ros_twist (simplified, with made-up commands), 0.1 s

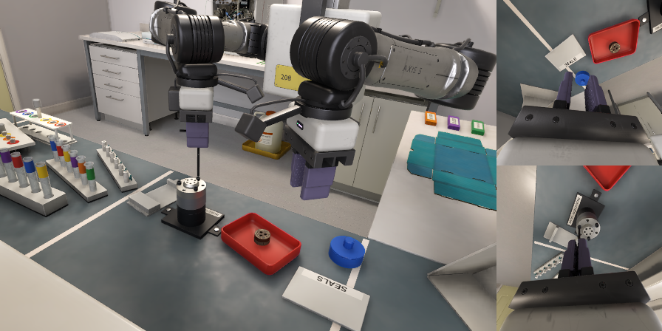R 628 9 173, 0 0 -100, 81 58 0, 3. L 681 247 189, 0 0 -100, -68 -73 0, 24. Base. Camera 1070 363 414, -78 -43 -46, -51 86 6

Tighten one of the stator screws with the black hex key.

right_twist: {linear: {x: 0.000, y: 0.002, z: -0.009}, angular: {x: 0.01, y: 0.00, z: 2.01}}
right_gripper: {position: 0.000}
left_twist: {linear: {x: 0.000, y: 0.000, z: 0.000}, angular: {x: 0.00, y: 0.00, z: 0.00}}
left_gripper: {position: 0.024}
cmd_vel: {linear: {x: 0.000, y: 0.000}, angular: {z: 0.00}}
